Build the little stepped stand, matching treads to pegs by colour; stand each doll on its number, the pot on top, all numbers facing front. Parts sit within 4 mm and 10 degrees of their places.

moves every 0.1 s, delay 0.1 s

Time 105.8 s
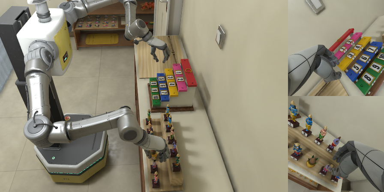C543 R515726397500600500600500505028t515529634i525573635m507573635r489573631e402687398 L526712554518598495406519527025t515471634i525429635m506428635r489427631e471648647

L465529538499505499500e477521541
L467532538499504499500e476523537
L472534532500504500500
L480533523
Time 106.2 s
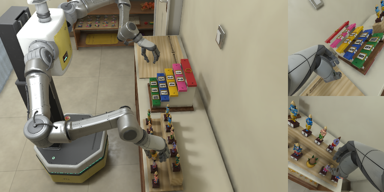C543 R515725397500600500600500505028t515529634i525573635m507573635r489573631e403687398 L513724569520598493408521533027t515471634i525428635m506427635r489427631e462656664

L488526513500501500500
L494515506
R499499501 L498506502
L499501501
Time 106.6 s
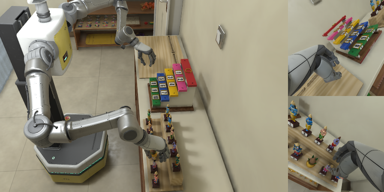C543 R515726397500600500600500505028t515529634i525573635m507573635r489573631e403687398 L509733574520598493409521535027t515471634i525428635m506427635r489427631e458664670

hold
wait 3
L499499502
hold
hold
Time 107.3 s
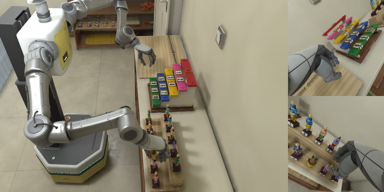C543 R515726397500600500600500505028t515529634i525573635m507573635r489573631e403687398 L509734574520598493409521535027t515471634i525428635m506427635r489427631e458664670

hold
R499509501500499500500
R498519501t500502500i500498500m500498500r500498500
R498527501500499500500t501505500i500495500m500495500r500495500
R499525500t501505500i500495500m500495500r500495500
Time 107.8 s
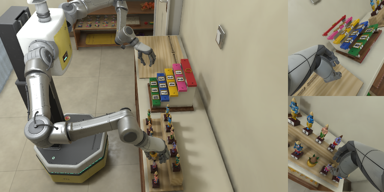C543 R515730397500600500600500506027t515529634i525573635m507573635r489573631e402689398 L509734574520598493409521535027t515471634i525428635m506427635r489427631e457664671

R499517500t501505500i500495500m500495500r500495500
R499506501t501505500i500495500m500495500r500495500
Rt501504500i500495500m500495500r500495500
Rt501505500i500494500m500495500r500495500
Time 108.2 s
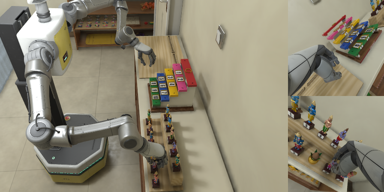C543 R515737397500600500600500507015t516535634i525566636m507566635r489567632e402693399 L509734574520598493409521535027t515471634i525428635m506427635r489427631e457664671

Rt501505500i500494500m500495500r500495500
Rt500500499i500499500m500497500r500494500
Rt501506498i499497498m500499499r500495500
Rt501511496i499495497m500498498
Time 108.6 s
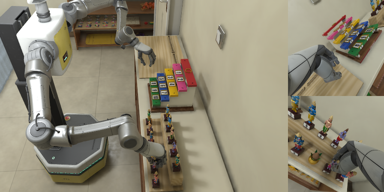C543 R515737397500600500600500507009t516537635i525562636m507562636r489560632e402693399 L509734574520598493409521535027t515471634i525428635m506427635r489427631e457664671

Rt502515495i499493497
Rt501514496m500497499
R499497501t501512496m500496498
R499493501t501512496i498492497
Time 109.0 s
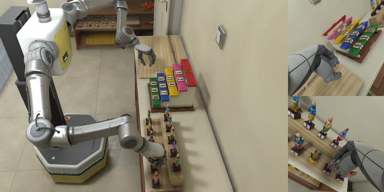C543 R515737397500600500600500507008t517539634i525563635m507563635r489557632e402693399 L509734574520598493409521535027t515471634i525428635m506427635r489427631e457664671

R499484501t501512496
R498473502t501512496
R497459506t501512496
R496449511t501512497i499492498
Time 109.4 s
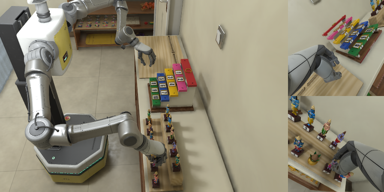C543 R515732397500600500600500507007t517539634i525563635m507562635r489557632e402690398 L509734574520598493409521535027t515471634i525428635m506427635r489427631e457664671

R493447520499500500500t501512497
R490452528498500501500t501512496
R487460538498500502500t501512496
R485470545498500502500t501512496
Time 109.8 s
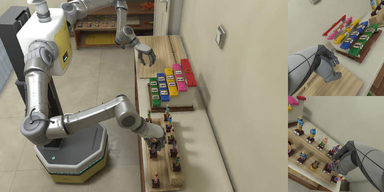C543 R513712404500600498600500507007t517539634i525563636m507562635r489557632e401681396 L509734574520598493409521535027t515471634i525428635m506427635r489427631e457664671

R486478551498500502500t501512496
R488482554498500502500t501512496
R493485556498499502500t501512496
R497487557498499502500t501512496
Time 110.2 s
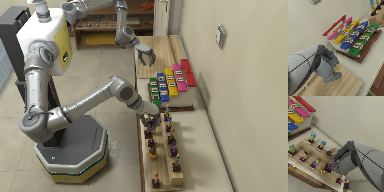C543 R508702424497600495600503506007t517539634i525563636m507562635r489557632e403676396 L509734574520598493409521535027t515471634i525428635m506427635r489427631e457664671

R502489557498500502500t501512496
R505491557498500502500t501512496
R508493557t501512496
R509495557499500501500t501512496
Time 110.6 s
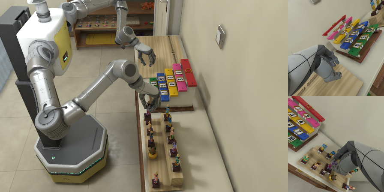C543 R508698447494599491600506506007t517539634i525563636m507562635r489557632e418678402 L509734574520598493409521535027t515471634i525428635m506427635r489427631e458664670

R509498557499500502500t501512496
R509500557t501512496
R510503556499499501500t501512496
R509506556t501512496
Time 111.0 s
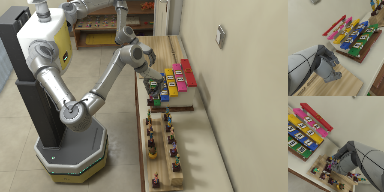C543 R513697470492599490599508506007t517539634i525563636m507562635r489557632e437681413 L509734574520598493409521535027t515471634i525428635m506427635r489427631e457664670

R509508555499500500500t501512496
R509509554499500500500t501512496e534494536
R509512553499500501500t501512496e530492534
R509516549499500501500t501512496
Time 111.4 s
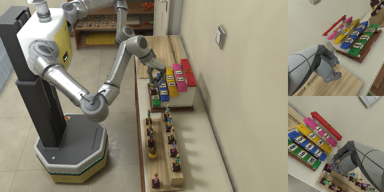C543 R518701493491599488599510506007t517539634i525563636m507562635r489557632e452683428 L509734574520598493409521535027t515471634i525428635m506427635r489427631e457664671

R508522536t501512496
R506524520t501512496
R503517507t501512496
R500508501t501512496
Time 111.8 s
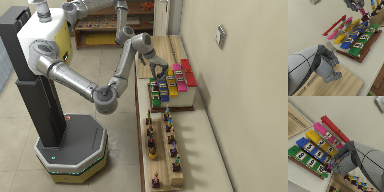C543 R522709508490599486599511506007t517539634i525563636m507562635r489557632e460685439 L509734574520598493409521534027t515471634i525428635m506427635r489427631e457664671

Rt501512496
Rt501512496
Rt501512496
Rt501512497
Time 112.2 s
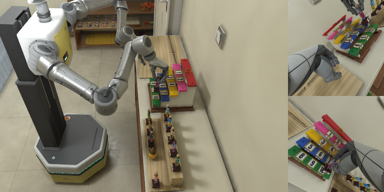C543 R522712508490599487599511506007t517539634i525563636m507562635r489557632e460686439 L509734574520598493409521535027t515471634i525428635m506427635r489427631e457664671

R499499499t501512497
Rt501512496
R499499499t501512496
R499499498499500500500t501512496
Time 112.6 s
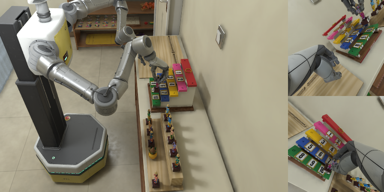C543 R522712508490599487599511506007t517539634i525563636m507562635r489557632e460687439 L509734574520598493409521535027t515471634i525428635m506427635r489427631e457664671

Rt501512496
Rt501512496
Rt501512496
Rt501512496
R498503500500501499500t501512496
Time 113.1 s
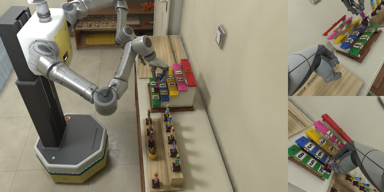C543 R522712508490599486599511506007t517539634i525563636m507562635r489557632e460686439 L509734574520598493409521535027t515471634i525428635m506427635r489427631e457664671

R498511500501504499500t501512496
R498519499501505500500t501512496
R498523499t501512496
R498520499500501500500t500512496
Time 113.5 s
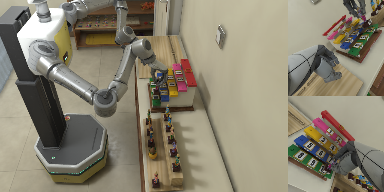C543 R522717508490599487599510501007t517539634i525563636m507562635r489557632e459689439 L509734574520598493409521535027t515471634i525428635m506427635r489427631e457664671

R499512500t500512496
R501505502t500512496
R503501505t500512496
R501500503502500498500t500512496
